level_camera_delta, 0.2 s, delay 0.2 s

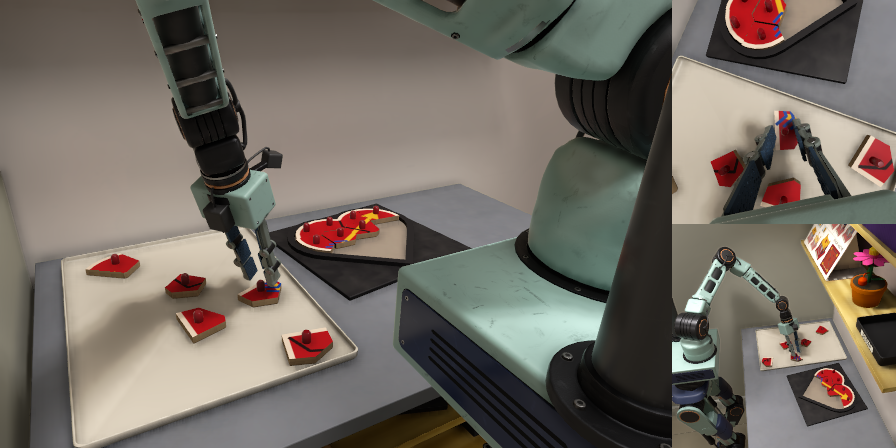R -117 391 693, 15 94 30, 90 -1 -44, 32. Base. Camera 1227, 1 41 91, 100 -2 0

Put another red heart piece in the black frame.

R500514500501501500474
